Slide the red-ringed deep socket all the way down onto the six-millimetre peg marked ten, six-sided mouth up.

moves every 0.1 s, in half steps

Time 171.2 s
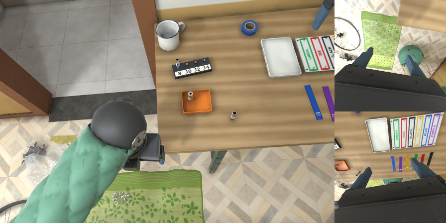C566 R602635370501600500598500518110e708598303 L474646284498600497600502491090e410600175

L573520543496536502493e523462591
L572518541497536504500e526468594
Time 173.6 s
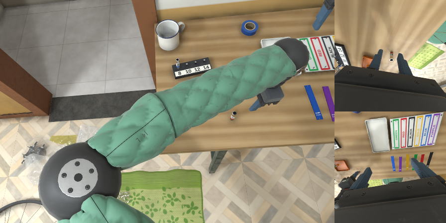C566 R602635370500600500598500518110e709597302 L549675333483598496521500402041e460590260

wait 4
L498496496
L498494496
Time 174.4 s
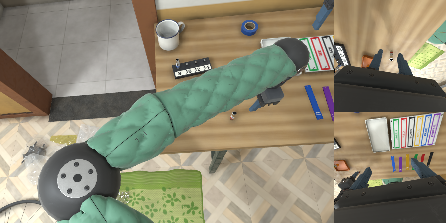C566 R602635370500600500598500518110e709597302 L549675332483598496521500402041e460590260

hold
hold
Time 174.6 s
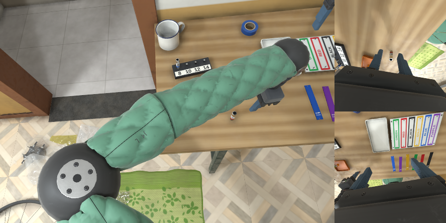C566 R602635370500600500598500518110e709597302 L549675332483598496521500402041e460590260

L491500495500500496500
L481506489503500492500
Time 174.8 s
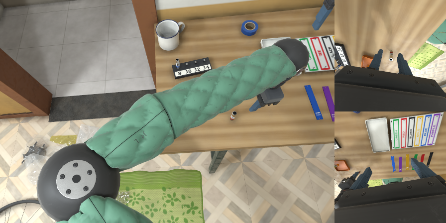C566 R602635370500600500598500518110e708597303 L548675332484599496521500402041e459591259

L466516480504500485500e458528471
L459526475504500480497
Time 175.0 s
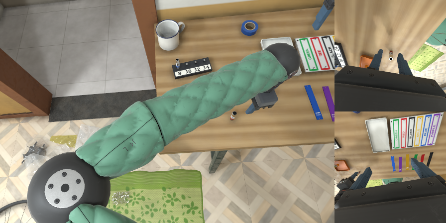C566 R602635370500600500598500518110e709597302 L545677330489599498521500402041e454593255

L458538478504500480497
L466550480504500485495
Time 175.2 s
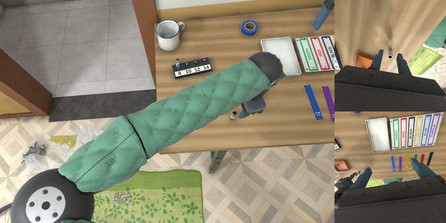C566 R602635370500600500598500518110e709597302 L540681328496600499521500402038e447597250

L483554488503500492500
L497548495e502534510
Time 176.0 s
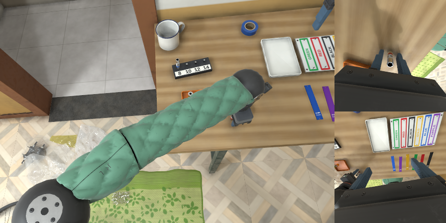C566 R602635370500600500598500518110e708597302 L538693326500600500521500402032e444604248

hold
hold
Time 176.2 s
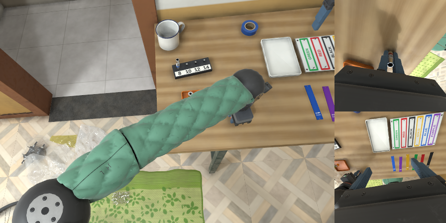C566 R602635370500600500598500518110e708597303 L538693327500600500521500402013e444604248

L501498497
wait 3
L501486497
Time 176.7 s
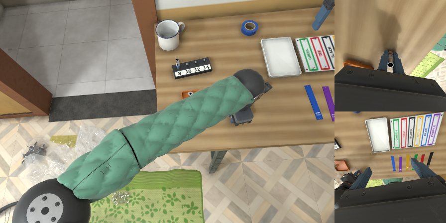C566 R602635370500600500598500518110e708597303 L538693327500600500521500402013e444604248

R501496497 L500472500
L494450507500496500500
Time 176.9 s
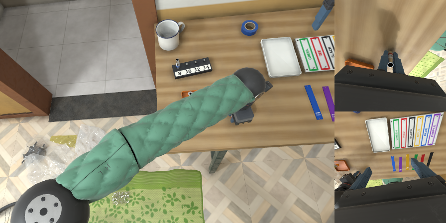C566 R602635370500600500598500518110e708597303 L538691327500600500521500402013e444603248

L489436514500494500500e505480502
L479430530500490500500e508476503
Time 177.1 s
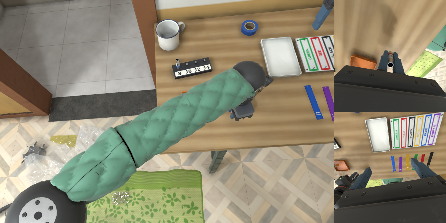C566 R602635370500600500598500518110e709597302 L537684328500600500523500403013e444600247

L470436540500484500500e510484506
L462452555500480500500e512494512
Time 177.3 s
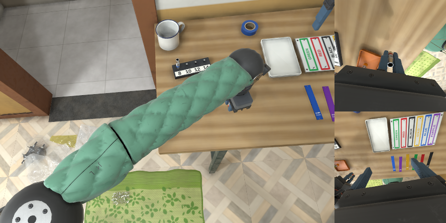C566 R602635370500600500598500518110e709597302 L534678333500600500529500404013e444597247

L454470566500478500500e517498518
L446486574500476500500
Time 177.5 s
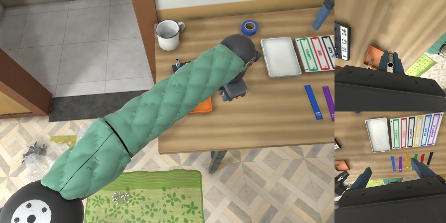C566 R602635370500600500598500518110e708597303 L529675340500600499537499407013e445596247

L443492580501474502500
L442496583501472502500
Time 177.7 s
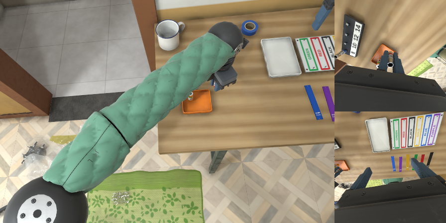C566 R602635370500600500598500518110e708597303 L522674349500600499545499411013e446597249

L442498583503470501500e532516536
L443498580503472501500e535516537
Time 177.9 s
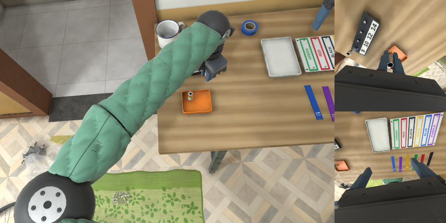C566 R602635370500600500598500518110e708597302 L516674358500600499555499417013e449598252

L446496574501476502500e538520539
L452500567501476502500e542520542
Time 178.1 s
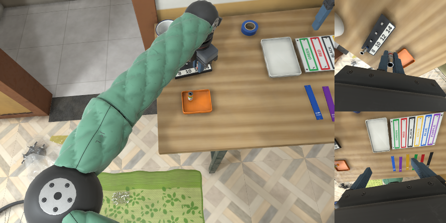C566 R602635370500600500598500518110e709597302 L510674367500600499563499422013e452599255

L460502556503480501500e541518540
L466502545503484501500
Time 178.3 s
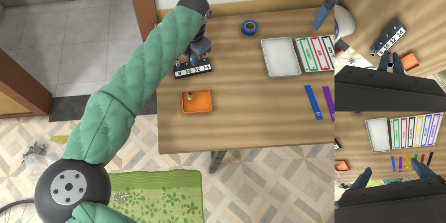C566 R602635370500600500598500518110e709597302 L505675373500600499569499427013e454600257

L477500531501488502500
L488500517501492502500
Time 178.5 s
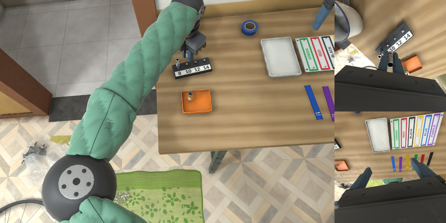C566 R602635370500600500598500518110e709597302 L502675377500600499572500431013e456601259

L496498506
hold
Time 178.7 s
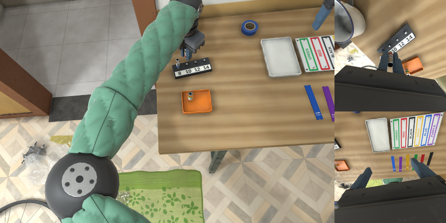C566 R602635370500600500598500518110e709597302 L501676378500600500573500432013e457601260

L502498499
L502498499
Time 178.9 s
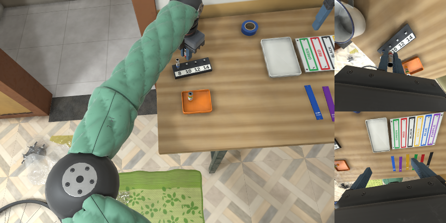C566 R602635370500600500598500518110e709597302 L501676378500600500573500432013e457601260

hold
L501496497
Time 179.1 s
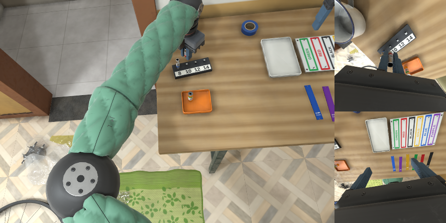C566 R602635370500600500598500518110e709597302 L501676379500600500573500432013e457601260

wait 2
L503496496
hold
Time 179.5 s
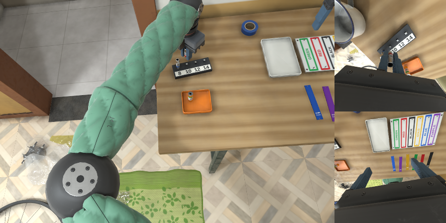C566 R602635370500600500598500518110e709597302 L502676378500600500573500432013e457601260

hold
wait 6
L500506500
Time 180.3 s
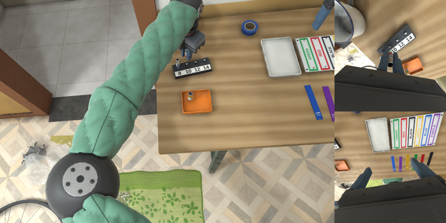C566 R602635370500600500598500518110e709597302 L502676378500600500573500432013e457601260

L501516502
L501528502502500499500
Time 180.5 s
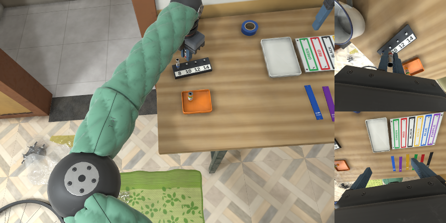C566 R602635370500600500598500518110e709597302 L502678379500600500573500432013e457602260

L500532500
L499528498
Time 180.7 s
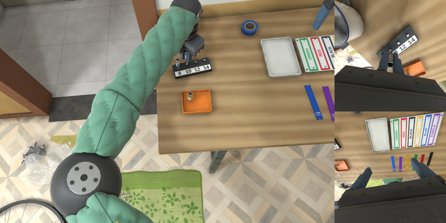C566 R602635370500600500598500518110e709597302 L502682379500600500573500432013e457604260

L501522497
L503514496e520516519
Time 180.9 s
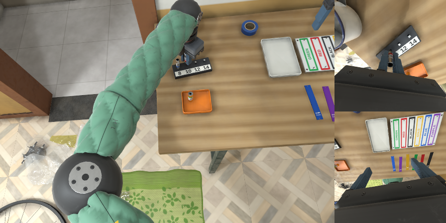C566 R602635370500600500598500518110e709597302 L501684379500600501573500432013e457606261

L501508497
L501504497
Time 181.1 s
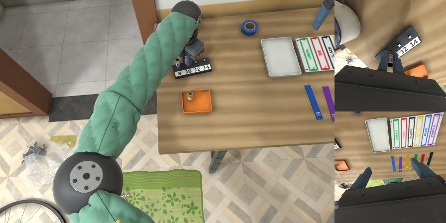C566 R602635370500600500598500518110e709597302 L502686379500600501573500432013e457606261

L501506497
L501506497
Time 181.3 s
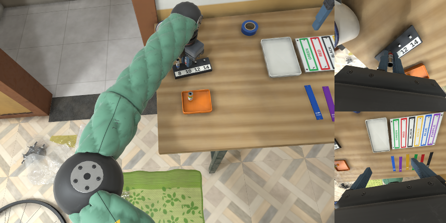C566 R602635370500600500598500518110e709597302 L502687379500600501573500432013e457606261

L501504497
L501508497
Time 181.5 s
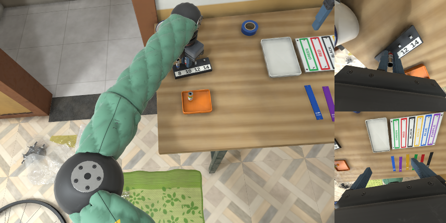C566 R602635370500600500598500518110e709597302 L502688379500600501573500432013e457607261

L501506497
L502504499
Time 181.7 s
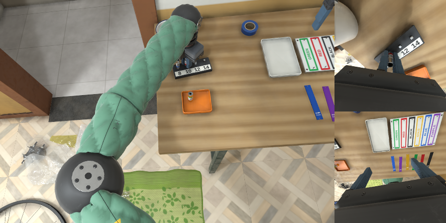C566 R602635370500600500598500518110e709597302 L502689379500600501573500432013e457607261

L502502499
L501502497
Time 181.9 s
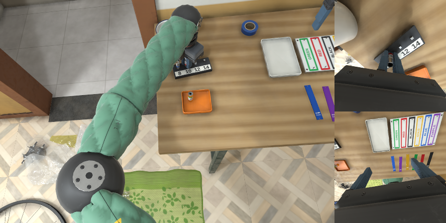C566 R602635370500600500598500518110e709597302 L502690379500600500573500432013e457608261

hold
hold
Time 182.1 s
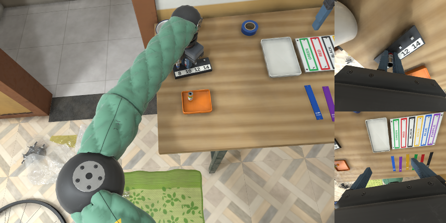C566 R602635370500600500598500518110e709597302 L502690379500600501573500432013e457608261

L501498497500500500516
L501496497
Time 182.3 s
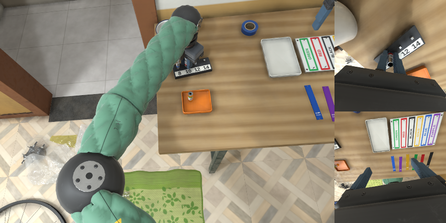C566 R602635370500600500598500518110e709597302 L502690379500600501573500432027e457608261

L501494497
L501492497
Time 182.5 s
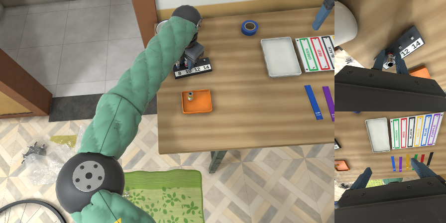C566 R602635370500600500598500518110e709597302 L502690379500600501573500432029e457608261

L501486497
L501478497
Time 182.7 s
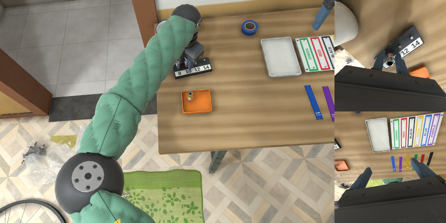C566 R602635370500600500598500518110e709597302 L502688379500600501573500432029e457608261

L502462499
L502446499e520486515
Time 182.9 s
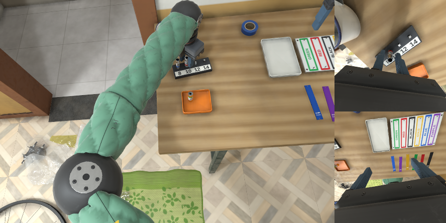C566 R602635370500600500598500518110e709597302 L502684379500600501573500432029e457606261

L501430497
L501420497
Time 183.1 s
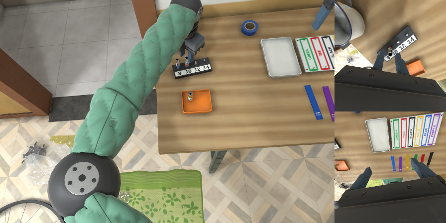C566 R602635370500600500598500518110e709597302 L502676379500600501573501432029e457602260

L501426497
L501440497e520488515
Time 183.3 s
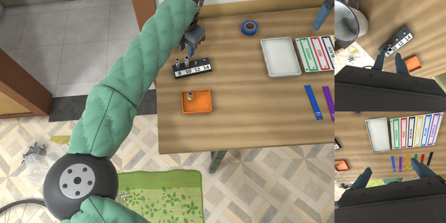C566 R602635370500600500598500518110e709597302 L502669379500600501573500432029e457599259

L499458498e521492517
L500474500
